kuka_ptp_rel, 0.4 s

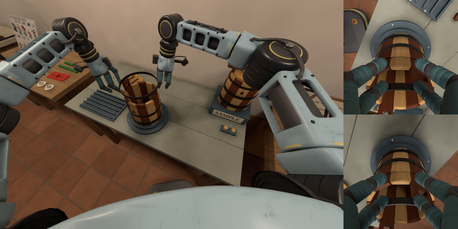R joints 99 16 -94 65 105 -83 -129, 566 -31 274, 1 20 -98, -100 4 0, 36, tips 18 -26 131, 19 26 131, -19 26 132, -19 -26 131. L joints 89 36 -78 69 -85 95 32, 576 191 274, -1 -20 -98, 100 -4 0, 35, tips 19 26 131, 19 -26 131, -19 -26 131, -19 26 131. Torso joints 705. Base. Head -9 55. Camera 127 -10 634, 56 -9 -82, -15 -99 0

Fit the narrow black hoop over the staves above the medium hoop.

R: PTP_REL {A1 -2.86, A2 0.27, A3 -2.63, A4 0.85, A5 -0.83, A6 4.47, A7 -0.36}
R: GRIP(36.7)
L: PTP_REL {A1 -3.69, A2 0.53, A3 -1.19, A4 0.77, A5 -1.53, A6 -4.09, A7 -0.63}
L: GRIP(35.4)
